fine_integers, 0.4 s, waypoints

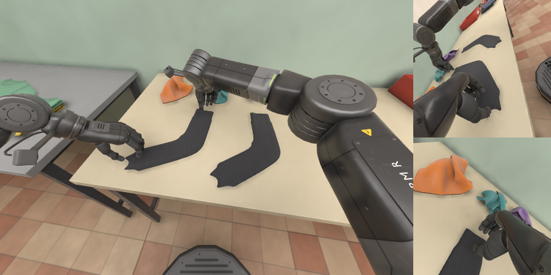R 700 15 41, -2 0 -100, 97 -23 -2, 33, tips 15 22 125, 21 71 125, 4 71 125, -13 72 121, -28 74 109. L 445 240 40, 3 -6 -100, -32 94 -7, 35, tips 15 -22 124, 21 -72 125, 4 -72 125, -13 -73 122, -28 -75 109. Base. Head 0 34. Camera 207 2 398, 66 0 -75, 0 -100 0
70025,1460,4060,-24559,-19351,195,3340,1505,2249,12456,2109,7102,12506,398,7076,12530,-1260,7216,12135,-2780,7385,10902,44544,24012,4013,-5136,30829,-1050,3488,1522,-2199,12450,2066,-7169,12514,388,-7206,12498,-1258,-7291,12174,-2775,-7473,10887,0,0,0,-9,6010

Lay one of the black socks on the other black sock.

70207,1720,1450,-24475,-19457,218,3376,1515,2191,12382,2109,7177,12504,401,7069,12533,-1263,7210,12139,-2773,7369,10901,44470,24106,1453,-5022,30875,-1072,3503,1511,-2182,12477,2064,-7188,12517,388,-7206,12494,-1260,-7283,12177,-2769,-7457,10886,-5,6,-1,-21,6009
